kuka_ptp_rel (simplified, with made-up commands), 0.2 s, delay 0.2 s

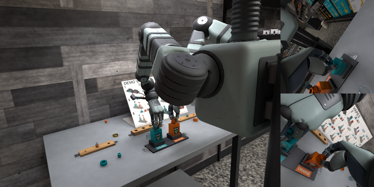R joints 124 -8 49 128 62 23 49, 404 -50 107, 1 1 -100, 99 -16 1, 13, tips 10 26 103, 21 52 104, 6 53 105, -8 36 47. L joints 121 -18 7 84 -28 -71 -147, 405 62 107, -1 0 -100, 99 -15 -1, 15, tips 19 -27 104, 20 -56 105, 5 -53 106, -9 -37 47. Torso joints 807. Base. Camera -240 497 451, 85 -48 -24, -50 -86 -7

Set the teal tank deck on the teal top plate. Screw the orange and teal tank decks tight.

R: GRIP(15.2)
R: SET_thumb({thumb_x -3.0, thumb_y -8.0, thumb_z 2.1})
R: SET_index({index_x 1.0, index_y 4.1, index_z 1.1})
R: SET_middle({middle_x 0.9, middle_y 5.0, middle_z 2.0})
L: PTP_REL {A1 0.05, A2 0.00, A3 0.12, A4 -0.03, A5 0.01, A6 -0.08, A7 0.11}
L: GRIP(16.1)
L: SET_thumb({thumb_x 4.7, thumb_y 9.4, thumb_z 1.9})
L: SET_index({index_x 1.5, index_y -6.1, index_z 1.2})
L: SET_middle({middle_x 0.0, middle_y -3.9, middle_z 2.1})
